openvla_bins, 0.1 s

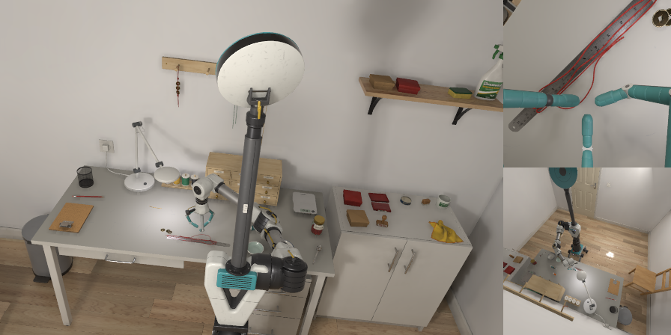R -268 333 2090, -11 82 56, -20 -57 80, 24, tips 0 -18 167, 16 9 167, -16 9 167. Base. Camera 1503, 10 -82 -56

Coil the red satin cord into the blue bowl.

128 133 133 128 128 128 35 128 128 128 128 128 128 128 128 128 128 128 128
